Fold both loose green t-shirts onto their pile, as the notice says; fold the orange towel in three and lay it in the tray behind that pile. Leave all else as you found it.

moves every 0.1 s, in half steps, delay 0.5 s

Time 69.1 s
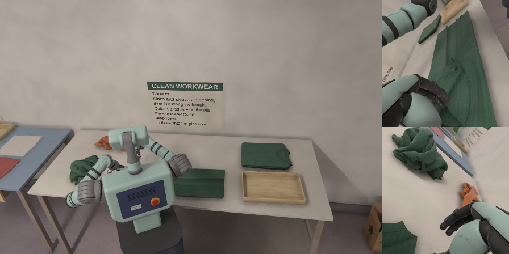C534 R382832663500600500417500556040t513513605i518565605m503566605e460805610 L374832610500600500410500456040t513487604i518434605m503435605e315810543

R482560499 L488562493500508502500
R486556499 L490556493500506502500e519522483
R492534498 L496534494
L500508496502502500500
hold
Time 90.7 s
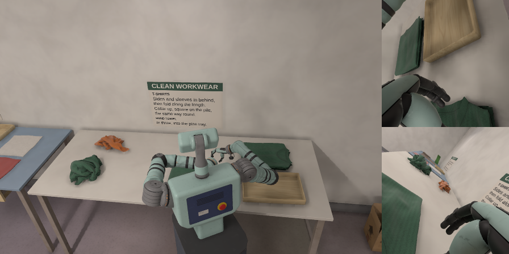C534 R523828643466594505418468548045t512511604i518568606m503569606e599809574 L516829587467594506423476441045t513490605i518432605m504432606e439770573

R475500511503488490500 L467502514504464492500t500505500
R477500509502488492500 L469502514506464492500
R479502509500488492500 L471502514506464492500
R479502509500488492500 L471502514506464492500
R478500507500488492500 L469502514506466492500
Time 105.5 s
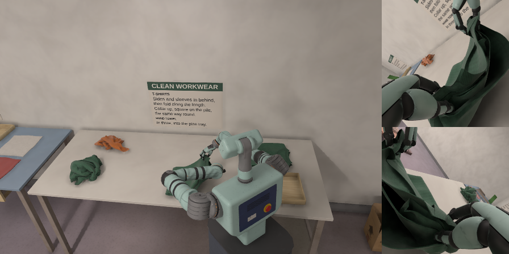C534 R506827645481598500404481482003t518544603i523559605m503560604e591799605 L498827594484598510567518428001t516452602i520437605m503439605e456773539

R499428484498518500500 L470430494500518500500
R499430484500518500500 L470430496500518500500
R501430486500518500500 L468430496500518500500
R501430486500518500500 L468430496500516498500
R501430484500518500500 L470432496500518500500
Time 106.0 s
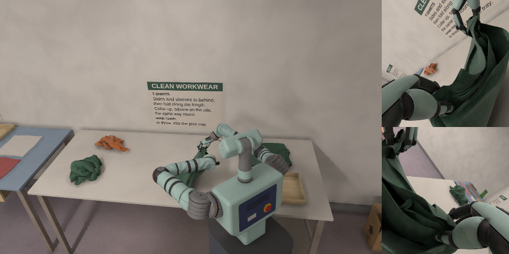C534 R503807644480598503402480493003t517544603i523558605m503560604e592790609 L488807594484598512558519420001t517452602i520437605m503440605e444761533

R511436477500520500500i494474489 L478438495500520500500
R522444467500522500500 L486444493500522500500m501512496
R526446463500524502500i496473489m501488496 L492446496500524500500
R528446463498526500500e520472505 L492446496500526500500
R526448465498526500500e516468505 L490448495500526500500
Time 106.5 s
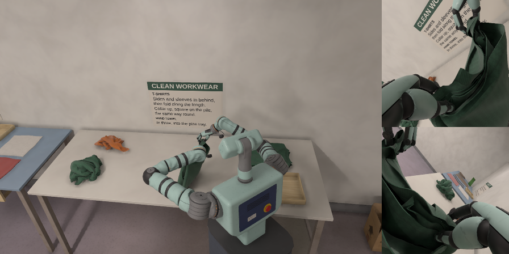C534 R503788641481598506402481511003t517544603i523558605m503560604e595781613 L480788594487598514543518412001t517452602i520437605m503440605e435753522

R524448465500524500500 L490448495500524500500i497528490
R524448465498524498500 L490448493500524498500
R526446465498526498500 L490448493500526498500
R526446463500526500500 L490448495500526500500
R524450465500522500500 L492452494500524500500
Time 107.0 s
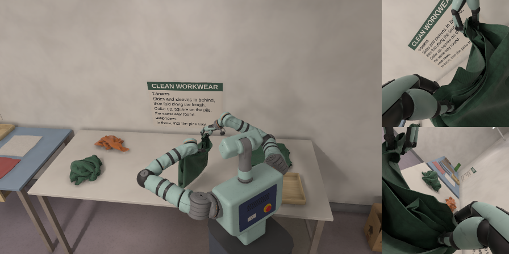C534 R510774632483598510408480534002t511544603i515559605m503560604e602772615 L477774593491598516521518404001t518452602i520437605m503441605e430749515

R515468479498514500500 L496468496500514500500
hold
hold
L500498498
hold
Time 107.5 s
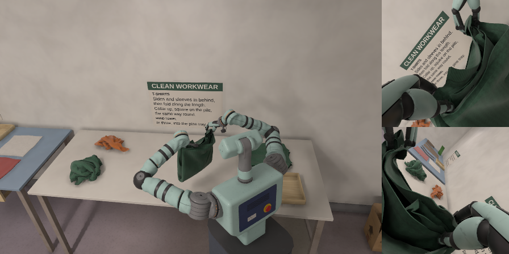C534 R516762624486598513417481553003t511544603i515558605m503560605e606760615 L475762593495598518500518402000t517451602i514437605m503442605e429747511

hold
R502494494
hold
hold
hold
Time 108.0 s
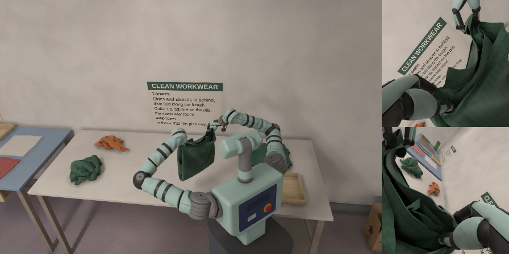C534 R517760623486598513419481556003t511544603i515558605m503560605e606756615 L474760593496598518496518402000t518451602i514437605m503442605e428746510

hold
hold
L502496496
hold
hold
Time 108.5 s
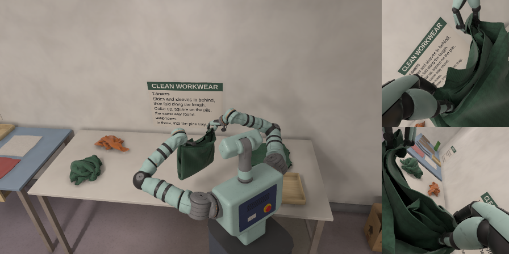C534 R517759622486598513419481556003t511544603i515558605m503560605e606756615 L474759592496598518496518402000t518451602i514437605m503442605e428746510

hold
hold
hold
hold
hold
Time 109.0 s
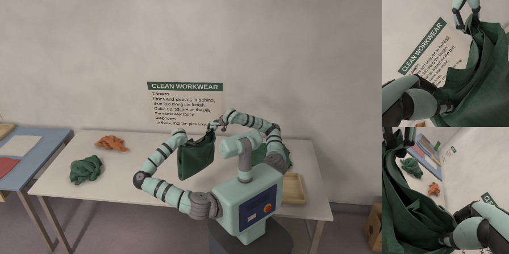C534 R517759622486598513419481556003t511544603i515558605m503560605e606756615 L475759592496598518496518402000t518451602i514437605m503442605e428746510

hold
hold
hold
hold
B496494496
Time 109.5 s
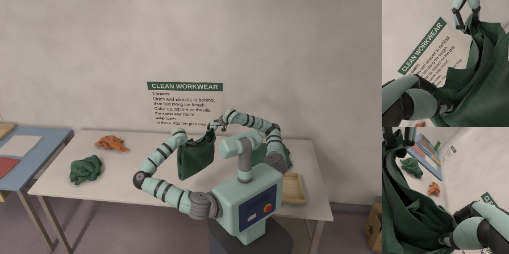C534 R517759623486598513419481556003t511544603i515558605m503560605e606756615 L475759592496598518496518402000t518451602i514437605m503442605e428746510

B490484490
B483473483
B477463476
B472455470
B468451468
B467450467
B469452468
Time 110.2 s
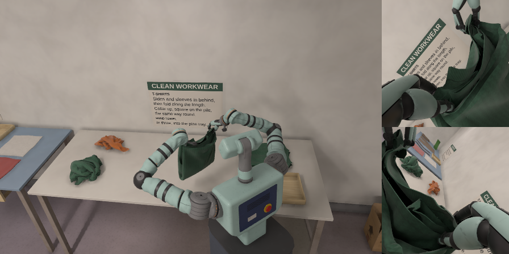C534 R523760623488598513420482558003t511544603i515558605m503560605e618755614 L480760594497598518494518402000t518451602i514437605m503442605e436745514

R492496496 B473457472
B477464477
B484474483
B491486490
hold
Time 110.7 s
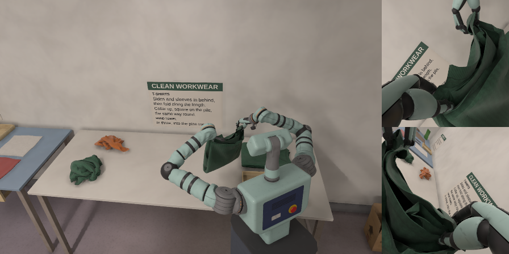C534 R566760625488598514427481566003t510544603i515558605m503560605e653755607 L521759600498598518484518403000t518451602i514437605m503442605e463746524

hold
B500499500
B499498499
B498497498
B498496498
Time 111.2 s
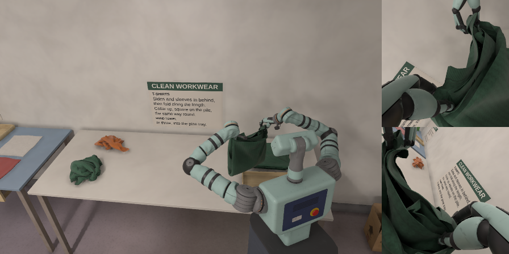C534 R597759623489598515432481571003t510544603i515558605m504560605e681756599 L550759602499598518476517405000t518451601i514437605m503442605e485746531

B497495497
B497495497
R496498498500500498500 B497495497
B496494496
B496493495
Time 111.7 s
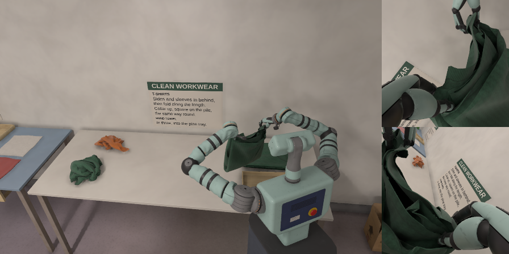C534 R597759623489598516433481571003t510544603i515558605m504560605e684755598 L549759602500598518476518405000t518451601i514437605m503442604e487746531

B496492495
B495492495
B494492495
B495491494
B495491494
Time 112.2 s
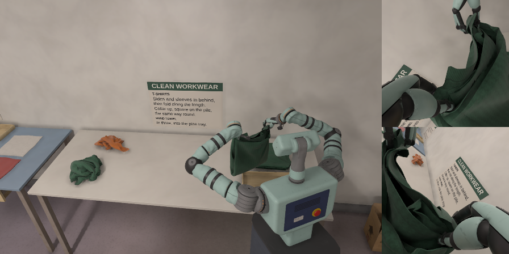C534 R602760623490598516433482572003t510544603i515558605m504560605e689755596 L554760603500598518474518405000t518451601i514437605m503442604e492746533

B494491494
B494491494
B495491494
B495491494
B494491494
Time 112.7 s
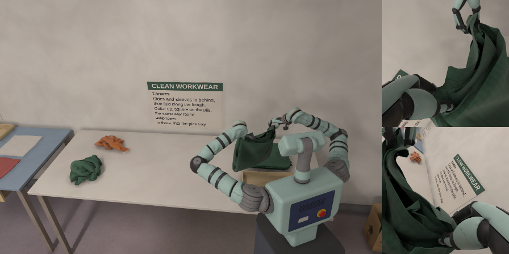C534 R611759622491598516435482574003t510544603i515558605m504560605e696755593 L562759603500598518472518406000t518451601i514437605m503442604e498746534

B494491495
B495492495
B495492495
R498496498 B495492495
B496493495
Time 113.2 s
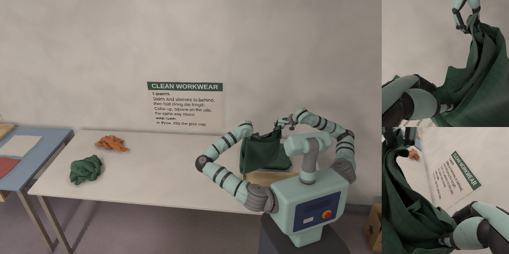C534 R619760621491598516437482575002t510544603i515558605m504560605e704755590 L570759603501598518470518406000t518451601i514437605m503442604e505746535

B496493495
B496493496
B497494497
B497495497
B497496497
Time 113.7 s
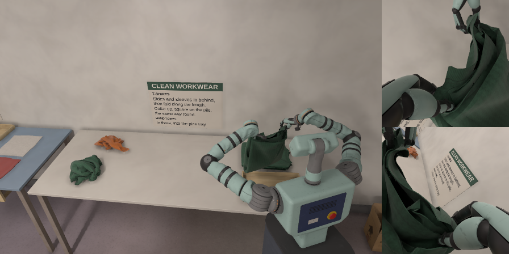C534 R627759619491598516438482576002t510544603i515558605m504560605e711755587 L578759602501598518468518407000t518451601i514437605m503442604e510746536

B498497497
B498497498
hold
B499499499
hold
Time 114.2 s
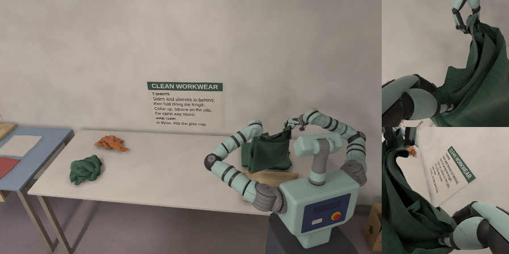C534 R632760619491598516439482577002t510544603i515558605m504560605e715755585 L583759602501598518467518407000t518451601i514437605m503442604e514746537

hold
hold
hold
hold
hold
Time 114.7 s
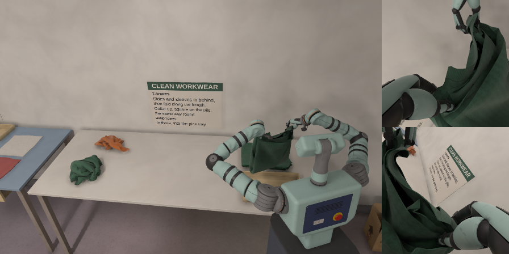C534 R635760618492598516440482578002t510544603i515558605m504560605e717755584 L585759602501598518467518407000t518451601i514437605m503442604e516746537

hold
hold
hold
hold
hold
hold
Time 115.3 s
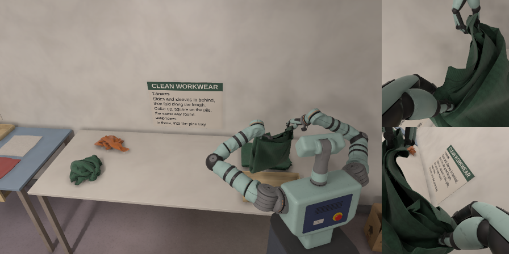C534 R635760618492598516440482578002t510544603i515558605m504560605e718755584 L585759602501598518467518407000t518451601i514437605m503442604e516746537

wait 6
B497500499
B485499494
B469498488
B457498483
B451498480
Lt501470477 B452497480
B460497484
B474499490
B490499495
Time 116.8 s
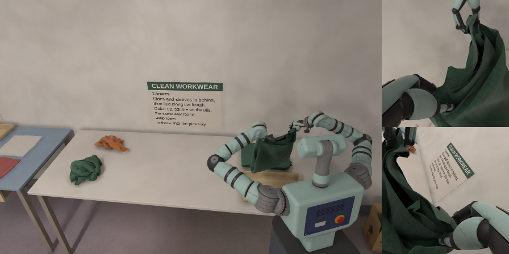C534 R642760608492598516442482580002t510544603i515558605m504560605e725755570 L592760593502598518464517408000t518451601i514437605m503442604e521745529

B497492497
B495482494
B490471490
B486460486
B482452483
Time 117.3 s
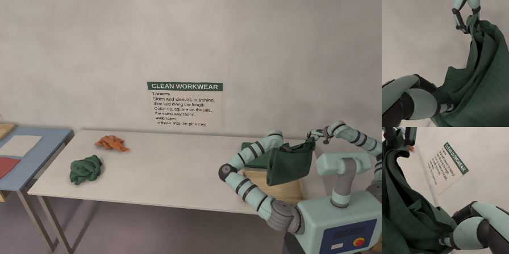C534 R655759587493598518446481582002t510544603i515558605m504560605e734756549 L604759575503598519459518411000t519450601i514437605m503443604e529746518

B480446480
B479442479
B479440478
B479440478
B480443480
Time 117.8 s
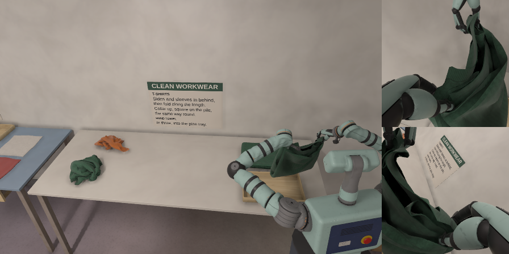C534 R674759586494598517449482584002t510544603i515558605m504560605e750755543 L622760576504598518456518412000t519450601i514437605m503443604e544745520

Li503528490 B481448481
B483455483
B487464487
B491475491
B495486495
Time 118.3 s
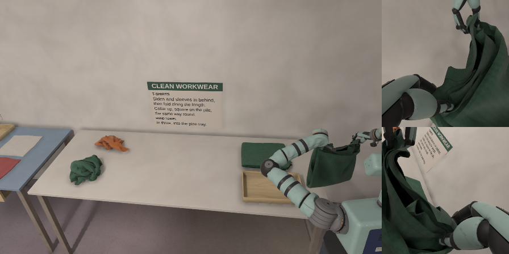C534 R718760577495598517456482588002t509544603i515558605m504560605e788755529 L666760572505598517449517416000t519450601i514437605m503443604e582746521

hold
hold
hold
hold
hold
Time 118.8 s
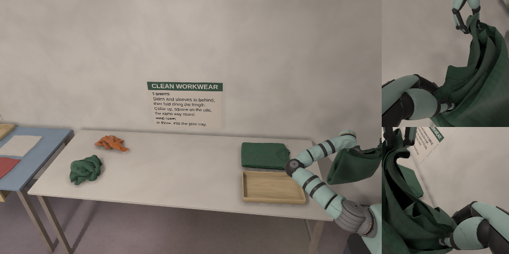C534 R746760569496598518461482590002t509544603i515558605m504560605e816755516 L694759565505598517445518419000t520451601i516437605m503444604e610746520

hold
hold
hold
hold
hold
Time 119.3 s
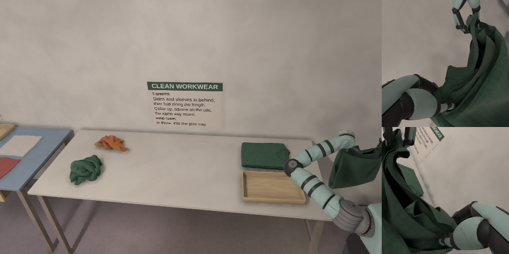C534 R745759569496598518461482590002t509544603i515558605m504560605e817755515 L693760566506598517445518419000t520451601i516437605m503444604e610746520

hold
hold
hold
hold
hold
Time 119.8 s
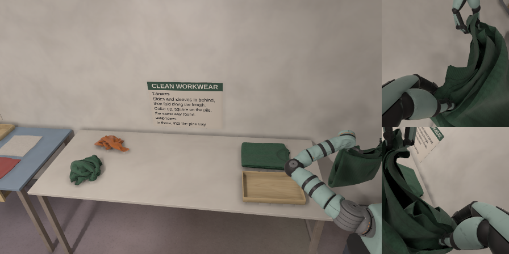C534 R745760569496598518461482590002t509544603i515558605m504560605e817755515 L693760566506598517445518419000t520451601i516437605m503444604e610746520

hold
hold
hold
B500500501
B499498507
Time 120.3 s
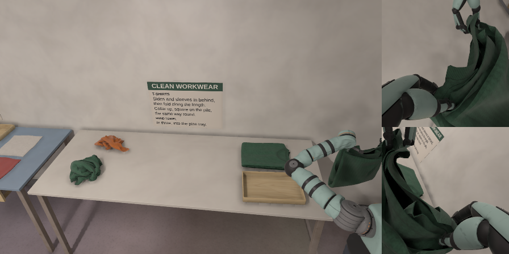C534 R745760569496598518461482590002t509544603i515558605m504560605e817755515 L693759566506598517445518419000t520451601i516437605m503444604e610746520

B499496517
B498494528
B497491539
B497489549
B496487558
B496485565
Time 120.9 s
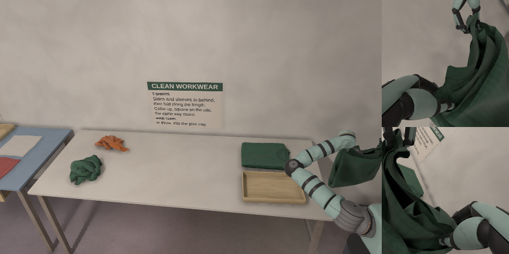C534 R744760569496598518460482590002t509544603i515558605m504560605e817755516 L692760566506598517445518418000t520451601i516437605m503444604e610746519

B496484571
B495483575
B495482577
B495482577
B495482576
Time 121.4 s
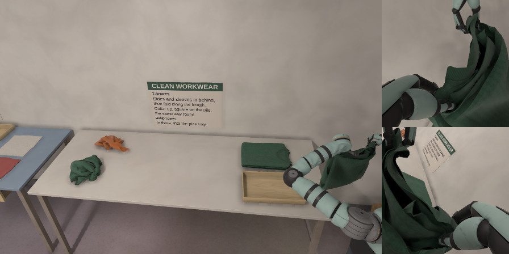C534 R729759572493598517446482582002t509544603i515558605m504560605e809755531 L678759560503598518459518410000t520451601i517437605m503444604e604746501

B495484572
B495485567
B496486560
B497488553
B498491544
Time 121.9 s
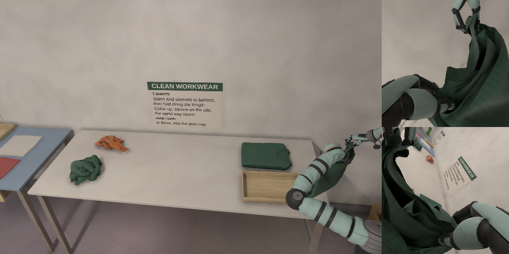C534 R699760571489598514425482564002t510544603i515558605m504560605e790755555 L654760546498598518486518403000t520451601i517437605m503444604e602745468

B499493534
B499495522
B499497511
B500497507
B502494514
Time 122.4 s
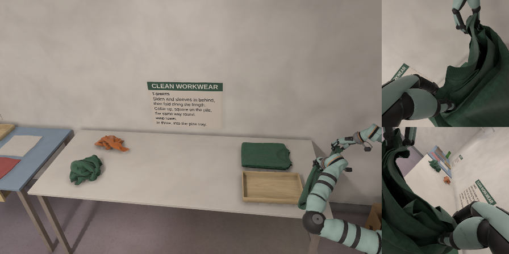C534 R680759564485598511412482544002t511544603i515558605m504560605e768755570 L642759528493598517510518402000t520451601i517437605m503444604e608746440

B504488528
B507483541
Rt508534475 B509478552
B510474561
B512471568
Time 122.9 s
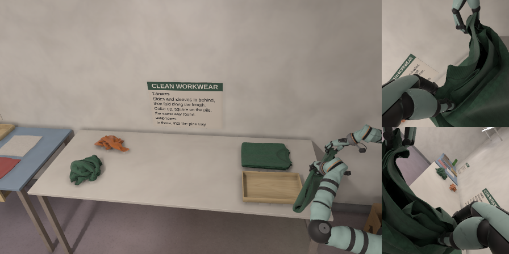C534 R672759560484598510408482536002t511544603i515558605m504560605e759755575 L638759521492598517518518403000t520451601i517437605m503444604e611746430

Ri502473489 B513470572
B513470574
B512470572
Rt505535475 B511472568
B510475561
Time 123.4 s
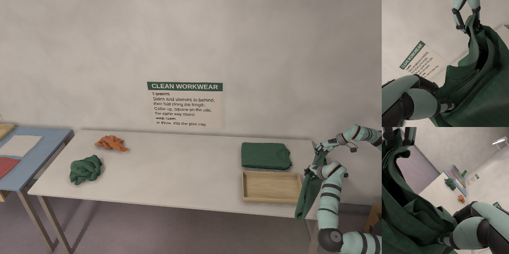C534 R657760559483598507404482521002t512544603i515558605m504559605e743755586 L630760515489598515534518408000t520451601i517437605m503444604e619746421

B509478551
B507482540
Ri497472488m500487495 B505488528
B502494515
B501496504
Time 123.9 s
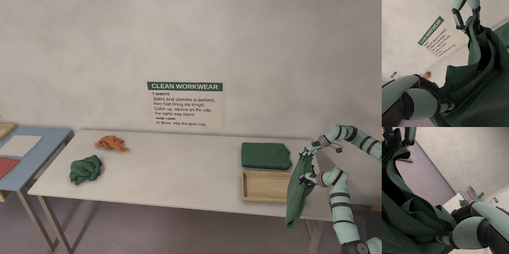C534 R635760551482598502402482494002t515544603i519558605m504559605e710755600 L621760501486598511558518420000t520451601i517437605m503444604e635746407

Rt504536474 B501491499
B501481498
B502471497
B503463497
B504455496
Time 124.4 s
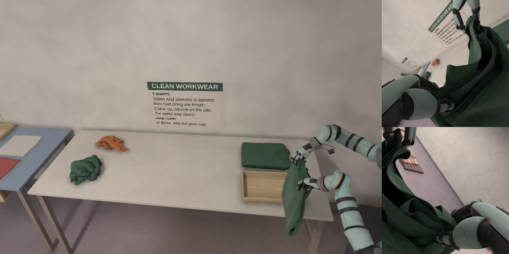C534 R625760546482598500404482481002t515544603i519558605m504559605e692755604 L617760494484598509568517429000t520451601i517437605m503444604e645746402

B504447496
B504441496
B505438496
B506435495
B505433495
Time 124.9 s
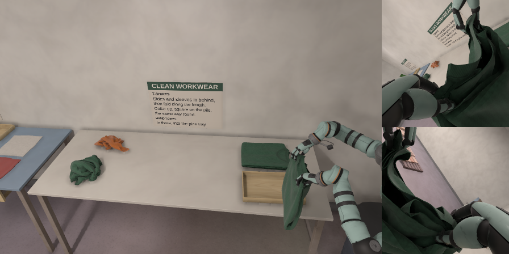C534 R627759557482598500403482481002t515544603i519558605m504559605e695756617 L619759505484598510567518428000t520451601i517437605m503444604e645746416

B505432495
B505433495
B505436495
B505441496
B505446496
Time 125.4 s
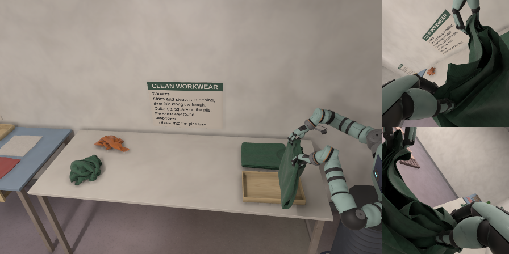C534 R633759595482598500403482483002t515544603i519558605m504559605e702755657 L624759544484598510566518427000t520451601i517437605m503444604e649746457

B504452497
B503460497
B502469498
B502478498
B501487499
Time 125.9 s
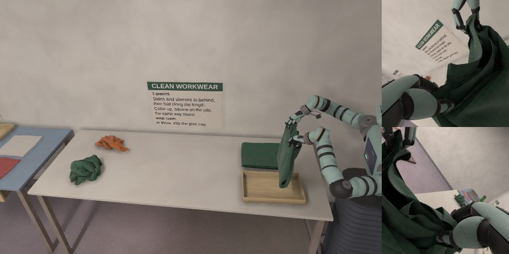C534 R639760633481598500403482485002t515544603i519558605m504559605e709755692 L629759582485598510565517426000t520451601i517437605m503444604e652746492

hold
hold
hold
hold
hold
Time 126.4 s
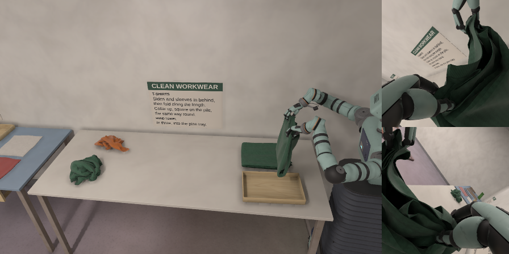C534 R642760652481598500403482486002t515544603i519558605m504559605e712755707 L632759601485598510564517425000t520451601i517437605m503444604e654746508

hold
hold
hold
hold
hold
